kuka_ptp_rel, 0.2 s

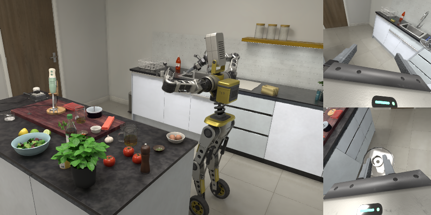R joints 143 60 -117 133 -93 47 46, 422 -122 300, 65 44 -62, 56 -83 0, 31. L joints 138 79 -123 134 -111 31 40, 454 182 305, 78 -53 -34, -56 -83 0, 110. Torso joints 473. Base. Camera -998 1788 831, 63 -69 -36, -73 -68 3

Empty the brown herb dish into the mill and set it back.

R: PTP_REL {A1 0.01, A2 0.05, A3 -0.01, A4 0.01, A5 0.01, A6 0.00, A7 -0.04}
R: GRIP(21.1)
L: PTP_REL {A1 0.00, A2 -0.03, A3 0.01, A4 0.02, A5 -0.05, A6 0.02, A7 0.07}
